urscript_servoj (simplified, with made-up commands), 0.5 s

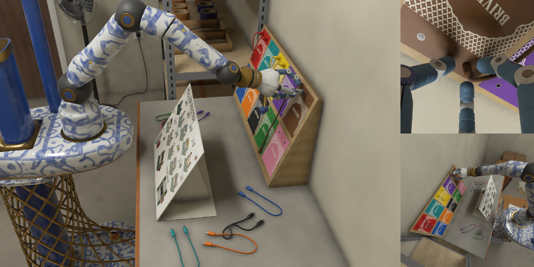R joints 16 35 -2 90 -62 -27 -47, 779 -118 331, 93 13 -35, -18 98 -12, 28, tips 0 -24 147, 19 10 146, -18 10 146. Torso joints 585. Base. Camera 334 -1228 963, 10 81 -57, 99 -12 -1
servoj([0.2765, 0.6149, -0.0318, 1.5783, -1.0815, -0.4735, -0.8142])
rq_move(205)
set_thumb([0.000, -0.024, 0.147])
set_index([0.019, 0.010, 0.146])
set_middle([-0.018, 0.010, 0.146])
set_torso([0.585])
set_base([0.000, 0.000, 0.0000])

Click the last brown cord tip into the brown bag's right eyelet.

servoj([0.2830, 0.4846, -0.0404, 1.7327, -1.0238, -0.4448, -0.7906])
rq_move(120)
set_thumb([0.000, -0.046, 0.147])
set_index([0.040, 0.023, 0.147])
set_middle([-0.040, 0.023, 0.147])
set_base([0.000, 0.000, 0.0001])
